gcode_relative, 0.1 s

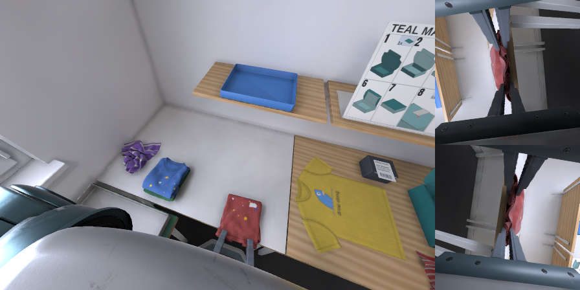R 245 -83 793, 95 13 -29, 29 0 96, 9. L 245 33 793, 95 -12 -29, -29 -1 -96, 13. Base. Head 18 52. Camera 122 23 1595, 58 19 -79, 31 -95 0

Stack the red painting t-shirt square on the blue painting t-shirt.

T1 G91 G1 X0.8 Y-0.4 Z0.6 A0.0 B0.0 C0.0 S4.9
T2 G91 G1 X0.7 Y0.2 Z0.9 A0.0 B0.0 C0.0 S8.3
